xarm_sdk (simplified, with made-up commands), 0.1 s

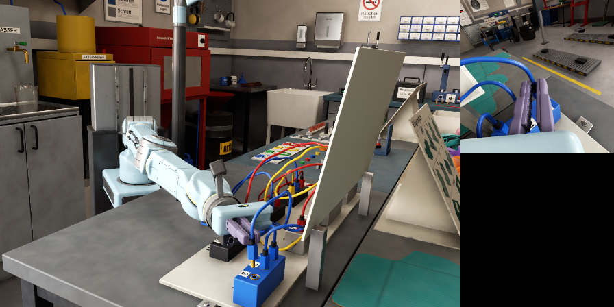R 982 -56 110, 100 -5 0, -5 -100 0, 7. Camera 1506 -349 393, -87 43 -24, 43 90 4
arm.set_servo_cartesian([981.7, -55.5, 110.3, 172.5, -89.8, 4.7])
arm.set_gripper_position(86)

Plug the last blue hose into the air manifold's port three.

arm.set_servo_cartesian([984.6, -53.3, 103.2, -4.1, -89.7, 181.3])
arm.set_gripper_position(0)
